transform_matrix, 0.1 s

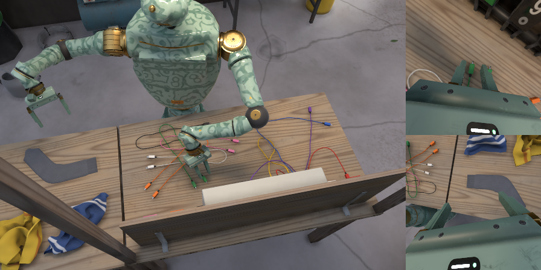R 341 -491 263, 42 30 -86, 58 -82 0, 110. L 479 146 66, 46 33 -82, 60 -80 1, 34. Base. Camera 988 181 1320, -49 -4 -87, -6 100 -1
right matrix: 0.700 0.578 0.419 0.341 0.496 -0.816 0.298 -0.491 0.514 -0.001 -0.858 0.263; gripper: 0.110
left matrix: 0.655 0.596 0.464 0.479 0.493 -0.803 0.335 0.146 0.572 0.009 -0.820 0.066; gripper: 0.034
base: 0.000 0.000 0.000

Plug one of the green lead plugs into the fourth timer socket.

left matrix: 0.656 0.595 0.464 0.479 0.493 -0.803 0.335 0.145 0.572 0.010 -0.820 0.051; gripper: 0.028
